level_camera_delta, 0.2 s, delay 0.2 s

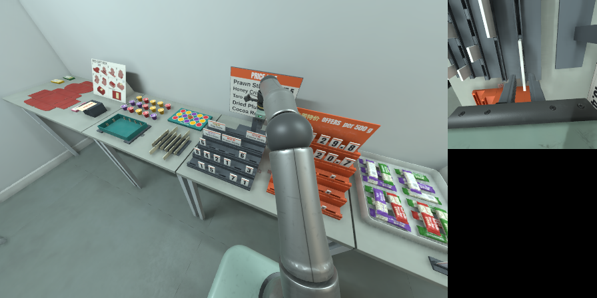R 185 494 610, 0 100 0, 42 0 91, 22. Base. Camera 684, 0 73 68, 100 0 0

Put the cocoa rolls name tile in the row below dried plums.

R494547503500500500500 B500500500
